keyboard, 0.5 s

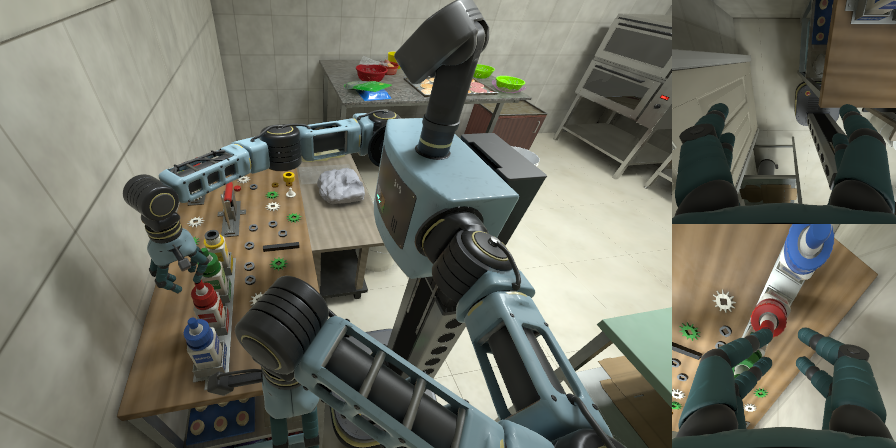R -314 561 434, -1 100 -1, -75 -2 -66, 25, tips 19 -19 129, 19 22 131, -19 22 131, -19 -22 131. L -38 487 155, 0 100 0, -18 0 98, 112, tips 19 66 131, 19 -66 131, -19 -66 131, -19 66 131. Base. Camera 1628, 3 66 75, 100 -5 0

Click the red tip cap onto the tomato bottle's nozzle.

R> d1 r6 z6 thumb 0 -3 2
